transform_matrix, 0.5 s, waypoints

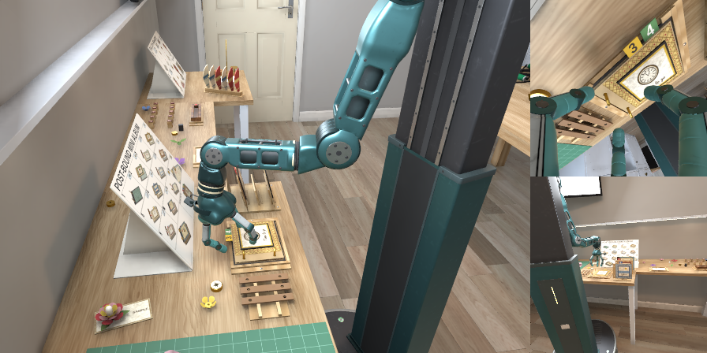R 344 -143 67, -43 7 -90, -90 -7 42, 75, tips 0 -45 152, 40 23 152, -40 23 152. Base. Camera 607 582 709, -36 -78 -52, -91 42 1
matrix: 0.033 -0.903 -0.429 0.344 -0.995 -0.070 0.071 -0.143 -0.094 0.424 -0.901 0.067; gripper: 0.075; thumb: 0.000 -0.045 0.152; index: 0.040 0.023 0.152; middle: -0.040 0.023 0.152
base: 0.000 0.000 0.000

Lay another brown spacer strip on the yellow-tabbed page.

matrix: 0.647 -0.731 -0.218 0.340 -0.754 -0.656 -0.036 -0.052 -0.117 0.188 -0.975 0.063; gripper: 0.076; thumb: 0.000 -0.046 0.153
